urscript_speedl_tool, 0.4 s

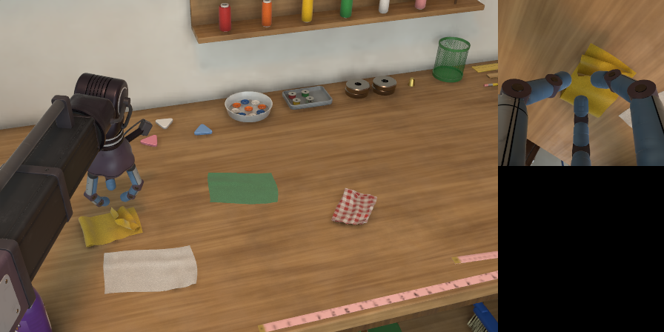R -260 716 859, -10 98 20, 35 22 -91, 26, tips 0 -21 146, 18 11 147, -18 10 146. Camera 1580, 0 60 80, 100 0 0

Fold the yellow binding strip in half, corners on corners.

speedl(in_tool([-0.013, -0.015, -0.004, 0.12, 0.01, -0.18]), a=5)
rq_move(206)
set_thumb([0.000, 0.000, 0.000])
set_index([0.000, 0.000, 0.000])
set_middle([0.000, 0.000, 0.000])
